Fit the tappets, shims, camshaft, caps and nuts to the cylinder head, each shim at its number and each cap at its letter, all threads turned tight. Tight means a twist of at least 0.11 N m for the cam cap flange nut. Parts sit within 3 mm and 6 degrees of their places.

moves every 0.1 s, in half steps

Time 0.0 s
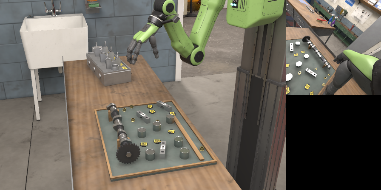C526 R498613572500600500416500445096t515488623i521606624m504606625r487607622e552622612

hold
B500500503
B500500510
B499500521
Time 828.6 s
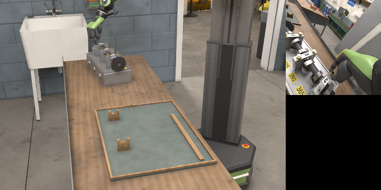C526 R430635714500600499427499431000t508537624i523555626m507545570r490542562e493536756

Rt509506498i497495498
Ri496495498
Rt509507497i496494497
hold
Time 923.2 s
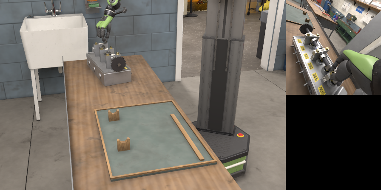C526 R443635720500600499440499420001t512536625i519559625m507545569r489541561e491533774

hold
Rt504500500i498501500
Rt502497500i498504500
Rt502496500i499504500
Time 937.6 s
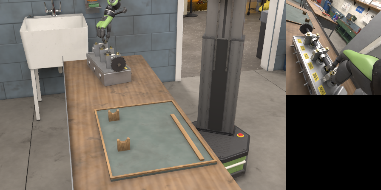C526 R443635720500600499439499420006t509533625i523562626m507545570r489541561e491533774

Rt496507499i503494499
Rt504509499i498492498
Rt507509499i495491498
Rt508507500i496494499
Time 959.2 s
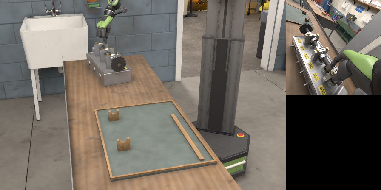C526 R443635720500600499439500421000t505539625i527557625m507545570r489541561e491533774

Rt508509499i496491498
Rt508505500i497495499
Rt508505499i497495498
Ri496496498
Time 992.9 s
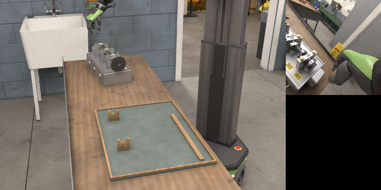C526 R425630743500600499420500441009t515530624i515564625m506544574r490540566e486527782

hold
Rt500499500i500501500
Rt499492501i499508501
Rt500482502i499518503
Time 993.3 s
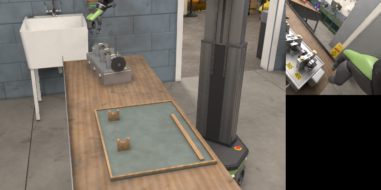C526 R425630744500600499419500441012t515528625i515565625m506544574r490540566e486527782

Rt500469501i499529501
Rt501467498i500528499
Rt501476497i501516498
Rt500487497i501514497
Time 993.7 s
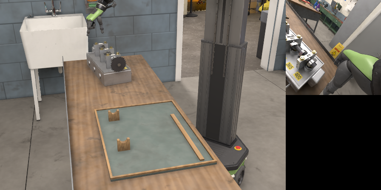C526 R425630744500600499419500441058t515497625i514595627m506544574r490540566e486527782

Rt500494498
hold
hold
hold
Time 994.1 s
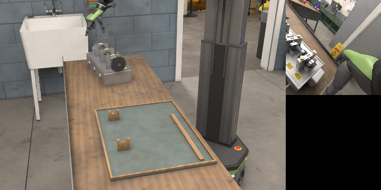C526 R425630744500600499419500441072t515488623i515605624m506544574r490540566e486527782

hold
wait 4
R512498484503488503500t500513502i500489502
R520498467506476505500t500517501i500483499
R525496461508470507500t500517497i500484497
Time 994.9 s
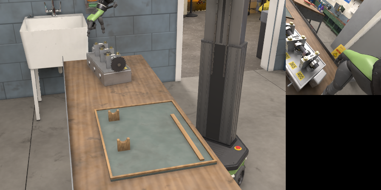C526 R427630741498600501425500434057t515497624i515595625m506544574r490540566e486527782

R525496461506470508500t500512491i500488490
R527496463506470508500t501512483i501488484
R526496464506470508500t500509486i501490487
R526494464506470508500t500512490i501491492
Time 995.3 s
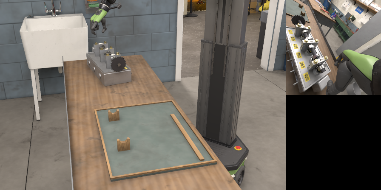C526 R432629733491599505441499419032t517514610i516577610m506544574r490540566e485526781

R524494466506470508500t500511497i501491498
R526492464505470510500t501510499
R527492465505470510500t501508500
R526492467505472510500t501503500i500499500
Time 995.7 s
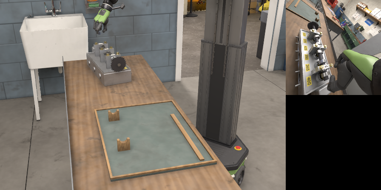C526 R437628726484598507458500409017t517525607i517569608m506544574r490540566e485524779

R526492470505472510500t500496499i501497499m500500499r500500499
R522492474503476508500t500497500i500497500m500500501
R516494482502484507500t500501500
R508496491502492504500m500500501
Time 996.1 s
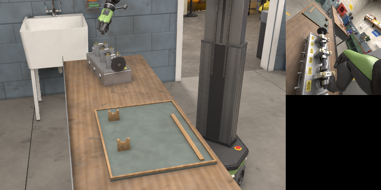C526 R442626720476597506476501403015t517525607i517566608m506544574r490540566e485523779

Rr500500501
Rt500501499i500497499m500500499r499500500
Rt500502500i500499500m500500499r500500501
R500500500t500501499i500498499r500500499
R500510500t500501500i500501500m500500501r501500500e500510500
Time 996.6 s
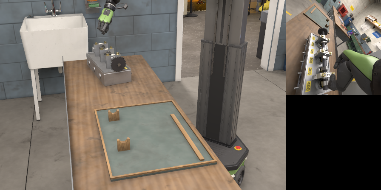C526 R442626720475597507477501403011t517528606i518564608m506543574r490540566e485523778

R501526498m500500501e500526500
R501542498e500540500
R498550499r499500500e500546500
R498548499e500546500
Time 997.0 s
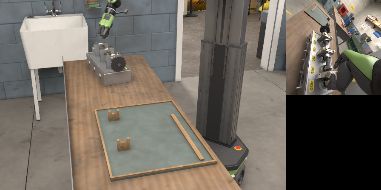C526 R442634720475597507477501403011t517529606i518565607m506543574r491540566e485531778

R498538499e500540500
R500522497e500524500
hold
hold
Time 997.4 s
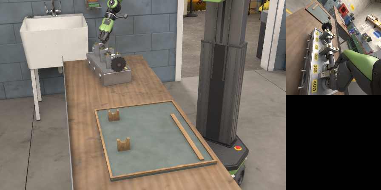C526 R442639719475597507477501403011t517529606i518565607m506543574r490540566e484536778

hold
R502500501
hold
R500500503500500497500
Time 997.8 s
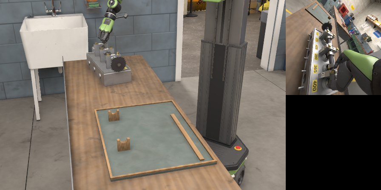C526 R442639720475597507477501403011t517529606i518565607m506543574r490540566e485536778

R500500503497500495500
R500500503497500495500t500505500i500495500
hold
hold
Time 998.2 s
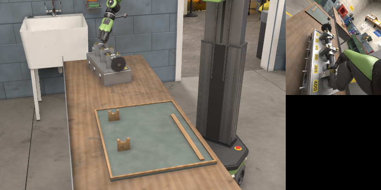C526 R442639720478598505477500403005t517533606i518562608m506543574r490540566e485537779

Ri501495500
Ri500500501
Rt500501500i500501500
Rt501502500
Rt501503500
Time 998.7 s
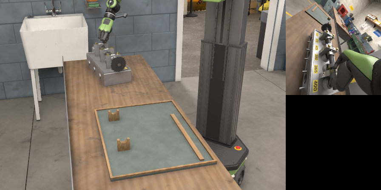C526 R442639720478598505477500403003t517535606i518562608m506543574r490540566e485536779

Rt500503500
Rt500501500
Rt500504497i501493497m500500498r500500499
Rt502511493i503487493m500500497r500500497
Rt502516490i503483490m500500497
Rm500500497r500500497
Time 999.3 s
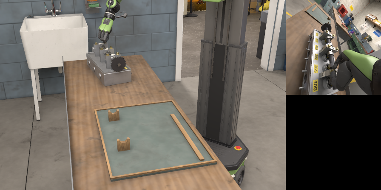C526 R442639720478597505477500403000t518537606i520560608m506544572r490540563e485536779

Rm500500497r500500497
Rt502516490i501483490m500500497
Rm500500497r500501497
Rm500500497r500501497
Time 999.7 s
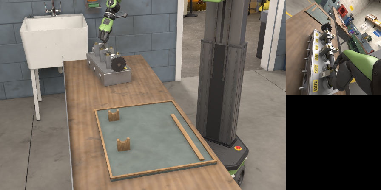C526 R442639720478598505477500403000t517537606i519560608m506544568r490540560e485537779

hold
R497500500500506494500m500500497r500501497
R497500500498518487500
R496500502495526485500
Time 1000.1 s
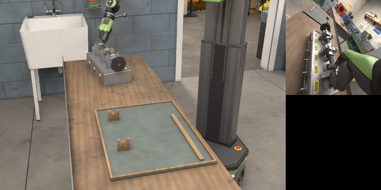C526 R442639720483598505472500404000t517536606i518560608m506544565r490542557e484536777

R495500503493530484500m500501498r500501499
R495500503492530482500
R493500505492530482500
R493500505493524486500
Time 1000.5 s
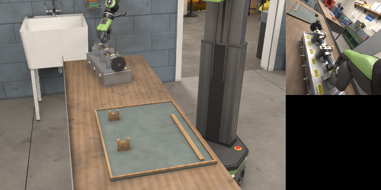C526 R442639720497600502453500412001t517536606i518560608m506545563r489543556e484535777

R493500505497518492500
R495502506497514495500
R495502506495512496500
R495502506495510496500
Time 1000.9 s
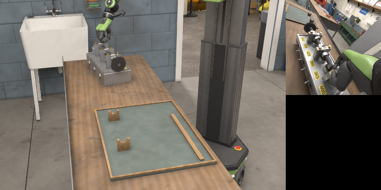C526 R442639720502600498444500417001t517536606i519560608m506545563r489543556e484536777

R495502506497510495500
R495502506497512495500
R495502506498512496500
R495502506495512496500
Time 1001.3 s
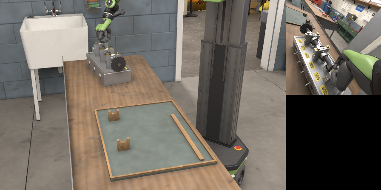C526 R443639720505600496440500420001t516536606i519560608m506545563r489543556e484536777

R495502506495512496500
R495502506495512496500
R495502506497510495500
R493502508497510495500
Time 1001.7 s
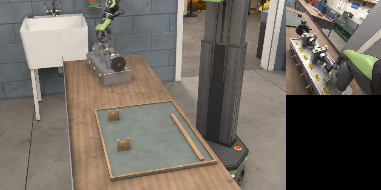C526 R443639720508599492434500425002t516536606i519560608m506545563r489543556e484536778

R493502508495512496500
R495502509495512496500
R495502509495512496500t505518489
R495504509495512496500
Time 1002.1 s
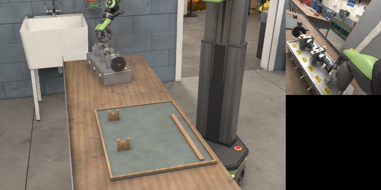C526 R443639720511599488429500430002t516536606i519560608m506545563r489543556e485537779

R495504509495512496500
R495504509495512496500
R495504509495512496500
R495504509495512496500
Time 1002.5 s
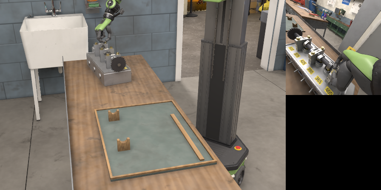C526 R443639720513598484424500435002t515536606i519560608m506545563r489543556e485538780

R495504509495512496500
R495504509495512496500
R495504509494512495500
R495504509494512495500t507518489
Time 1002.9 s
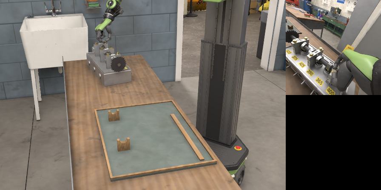C526 R443639719514597480420500440002t515536606i519560608m506545563r489543556e486539782

R494504510495512496500
R494504510495512496500
R497504510493512496500
R497504510493512496500
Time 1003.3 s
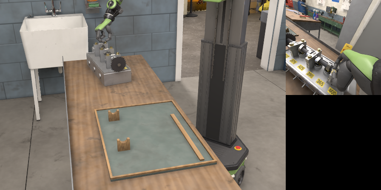C526 R443639719516595474416500446002t515536606i519560609m506545563r489543556e487541784

R497506510494512495500
R497506510495510496500
hold
Rt508518489
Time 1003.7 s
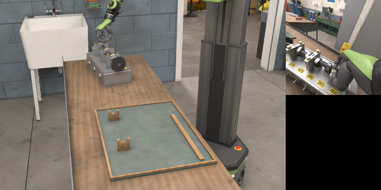C526 R443639719517594470413500450002t515536606i519561609m506545563r489543556e488542785

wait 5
R495504509
R496504507i503483489
Rt504509495i501492495
Rt500499500i501500500
Rt500498500i501502500
Rt500496501i500503500
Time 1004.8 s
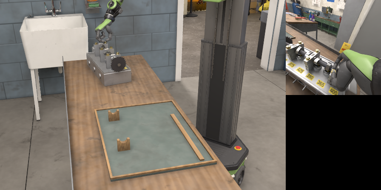C526 R442639720517594470413500451003t516535606i519561609m506545563r489543556e488542785

Rt499495501i499504500
R503498497i499504500m500500501r500500501
Rt501497500i499502500m500499505r500499505
Rt501498499i499501499m500498507
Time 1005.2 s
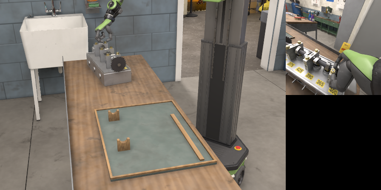C526 R443640720517594470413500452010t515530607i518566609m506544564r490543557e488542785

Rm500499507r500499505
Rt501499499m500500506r500499505
Rm500501504r500499505
R502500501
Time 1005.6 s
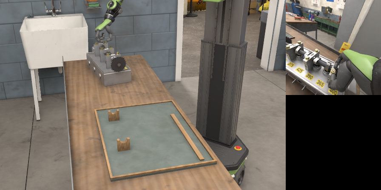C526 R442640720517594470413500451011t517529606i518566608m506543573r490541564e488542785

Ri500499500m500500502
Rm500500501
hold
R500494500
R500480500e500482500
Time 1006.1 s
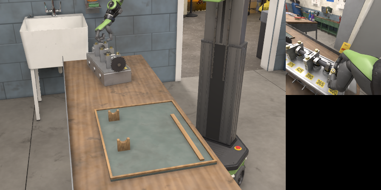C526 R442639720517594470413500451011t517529606i518565608m506543574r490541566e488542785

R500468500e502470501
R503464500e502466501
R503476500e502476501
hold
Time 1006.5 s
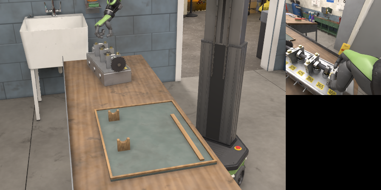C526 R442633720517594470413500451011t517529606i518565608m506543574r490541566e488535785

R500500500
hold
hold
hold
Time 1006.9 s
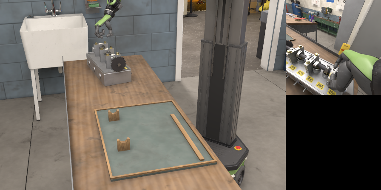C526 R442633720517594470413500451011t517529606i518565608m506543574r490541566e488535785

R500498500502498501500
R496496499503492505500
R490490497510480513500
R484484491519466521500
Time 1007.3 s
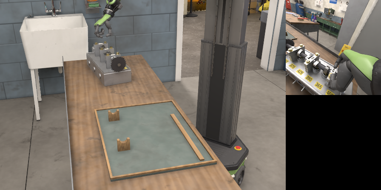C526 R441632720514596474416498446011t517529606i518565608m506543574r490541566e487535784

R479478487523454528500
R473474485527444533500
R470470482528440538500
R472470481530442536500
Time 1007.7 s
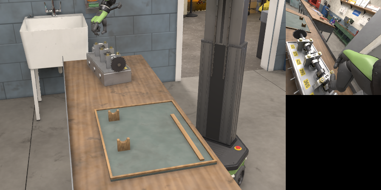C526 R435627718497600495444494417011t517529606i518565608m506543574r490541566e484528777

R473472482527448533500
R477476483522456527500
R485482487514470517500
R494492492506486508500
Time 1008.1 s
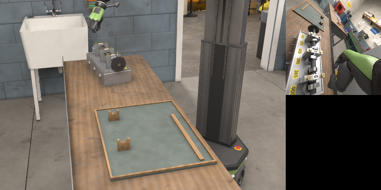C526 R430622715477597507474501404011t517529606i518565608m506543574r490541566e482522769

hold
R500500500
hold
hold
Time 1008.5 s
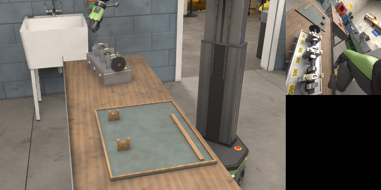C526 R429622715476597508475501403011t517529606i518565608m506543574r490541566e482522769

R500504500
R500516500e500518503
R500534500e500534500
R500548500e498544499
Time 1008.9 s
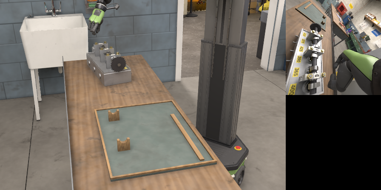C526 R430627715476597507475501403011t517529606i518565608m506543574r490541566e482525769

R498556499e498546496
R500554497e498544496
R500550497e498544499
R497538497e500544503
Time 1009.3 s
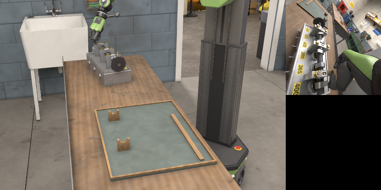C526 R430638715476597508475502403011t517529606i518565608m506543574r490541566e481536769

R497522497497498500500e502528504
Re500510503
hold
hold
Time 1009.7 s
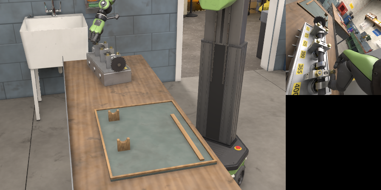C526 R429639715476597507476501403011t517529606i518565608m506543574r490541566e482539769

hold
R502500501
R502500501500500497500t500504500i500496500
Ri500495500
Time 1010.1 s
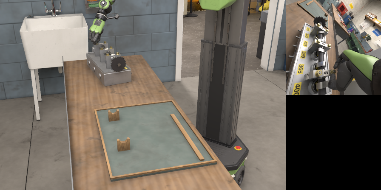C526 R429639715476597507476501403010t517529606i518564608m506543574r490541566e482540769

hold
Rt500503500i500495500
Ri500495500
Ri500497500
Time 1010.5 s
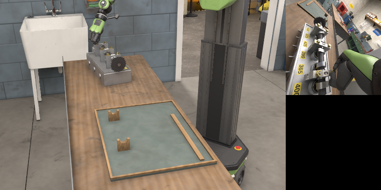C526 R429639715477597507476501403003t517534606i518559609m506543574r490541566e482539769

Ri500500499
Rt501504497i501493496m500500499r500500499
Rt502511494i503487492m500500497r500500497
Rt502516491i504482489
Rm500500497r500500497
Rt502517491i502482488m500500497r500500497
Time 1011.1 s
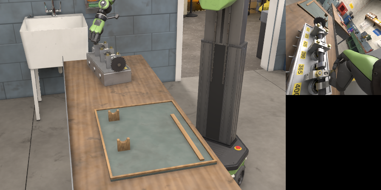C526 R430639714477597507476501403001t517535605i519559608m506544571r490541563e482539769

R500500503m500500497
Rm500500497r500501497
Rm500500497r500501497
R497500503500502500500
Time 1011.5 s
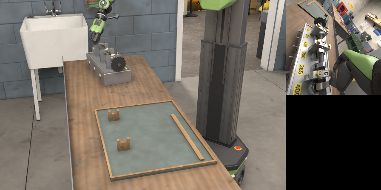C526 R430639714477597507476501403001t517535606i518559609m506544567r490542559e482539769

R497500503498510493500m500500497r500501497
R496500505495520488500
R496500505493526484500
R495500506492528482500i504481487m500501498r500501499
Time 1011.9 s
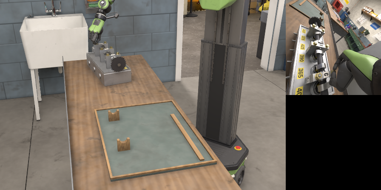C526 R430639714485599506465500406001t517535606i518559609m507544564r490543556e481539768

R495500506492530482500
R495502506490530484500
R495502506492522488500
R495502506494516492500
